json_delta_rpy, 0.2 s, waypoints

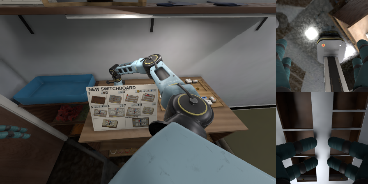R 550 -429 52, 1 -2 -100, 63 -78 2, 14, tips 19 -14 109, 19 16 110, -19 16 110, -19 -14 109. L 523 142 271, 0 0 -100, 0 -100 0, 112, tips 19 66 131, 19 -66 131, -19 -66 131, -19 66 131. Base. Head -54 46. Camera 102 -67 626, 40 -57 -72, -81 -58 0

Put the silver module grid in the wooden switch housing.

{"right": {"position": {"x": 0.2, "y": 0.7, "z": -1.7}, "rotation": {"roll": -0.1, "pitch": -0.6, "yaw": 0.0}, "grip": 0.00, "thumb": {"thumb_x": -0.1, "thumb_y": 7.3, "thumb_z": -5.1}, "index": {"index_x": 0.0, "index_y": -12.8, "index_z": -8.6}, "middle": {"middle_x": 0.0, "middle_y": -12.7, "middle_z": -8.6}, "ring": {"ring_x": 0.0, "ring_y": 11.2, "ring_z": -7.9}}, "left": {"position": {"x": -0.4, "y": 0.1, "z": 0.1}}, "head": {"pan": 0.2, "tilt": 0.0}}
